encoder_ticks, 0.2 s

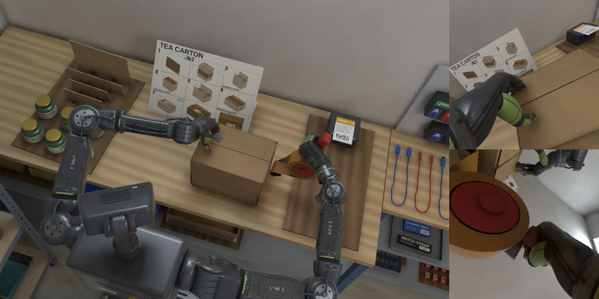R joints 47 79 -31 92 -34 30 38, 584 -409 332, 100 -3 -4, 4 99 12, 0, tips 10 54 110, 20 35 78, 5 37 77, -8 26 76, -19 27 77. L joints 109 12 -97 93 70 -69 91, 524 -80 209, 4 -24 -97, -100 1 -5, 67, tips 16 -8 124, 21 -90 126, 4 -91 125, -12 -88 121, -28 -93 108. Torso joints 364. Base. Camera -322 -288 1582, 51 10 -85, 29 -95 7
2578,2942,1698,3099,1663,2386,2477,0,10,54,110,20,35,78,5,37,77,-8,26,76,-19,27,77,3288,2189,948,3108,2839,1262,3087,67,16,-8,124,21,-90,126,4,-91,125,-12,-88,121,-28,-93,108,364,0,0,2048

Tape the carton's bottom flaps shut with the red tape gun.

2598,2937,1675,3126,1634,2362,2515,0,12,72,100,20,33,72,6,34,69,-8,26,72,-16,27,74,3279,2188,940,3114,2828,1267,3096,71,15,-5,124,21,-89,126,4,-91,125,-13,-91,122,-28,-93,108,364,0,0,2048
